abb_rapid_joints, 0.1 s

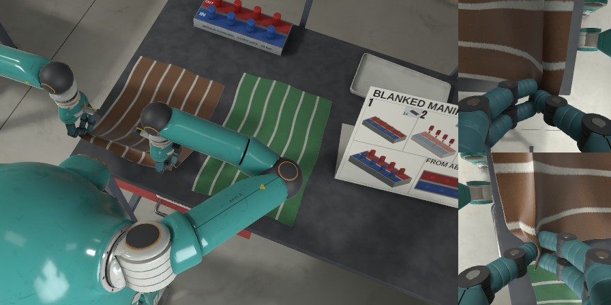R joints 74 53 -57 134 86 -99 94, 304 -125 97, 1 -1 -100, 100 0 1, 0, tips 0 -5 146, 12 10 147, -12 10 146. L joints 72 54 -56 133 -94 99 -88, 308 130 94, -1 0 -100, -100 0 1, 0, tips 0 6 145, 12 -6 147, -12 -5 144. Torso joints 480. Base. Camera -73 -405 1119, 41 12 -90, 37 -93 4
T_ROB_R: MoveAbsJ [73.9,53.4,-57.4,134.5,85.5,-99.4,94.2], vmax, fine, tool0;
T_ROB_R: g_MoveTo 0.0;
T_ROB_R: Set_thumb [0.0,-4.9,145.5];
T_ROB_R: Set_index [11.5,10.0,146.6];
T_ROB_R: Set_middle [-11.5,9.9,146.0];
T_ROB_L: MoveAbsJ [72.1,54.2,-56.1,133.5,-94.3,99.4,-88.4], vmax, fine, tool0;
T_ROB_L: g_MoveTo 0.0;
T_ROB_L: Set_thumb [0.0,5.8,144.7];
T_ROB_L: Set_index [11.5,-5.8,146.8];
T_ROB_L: Set_middle [-11.5,-4.8,144.3];
Set_torso [479.7];
Set_base [0.0,0.0,0.0];

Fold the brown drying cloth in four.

T_ROB_R: MoveAbsJ [77.1,54.9,-55.3,136.1,90.9,-100.2,96.0], vmax, fine, tool0;
T_ROB_R: Set_thumb [0.0,24.2,126.3];
T_ROB_R: Set_index [11.5,-13.5,134.9];
T_ROB_R: Set_middle [-11.5,-12.0,135.2];
T_ROB_L: MoveAbsJ [76.5,54.7,-55.3,135.4,-88.9,99.7,-84.9], vmax, fine, tool0;
T_ROB_L: Set_thumb [0.0,-20.2,128.0];
T_ROB_L: Set_index [11.5,17.9,134.1];
T_ROB_L: Set_middle [-11.5,11.3,135.7];
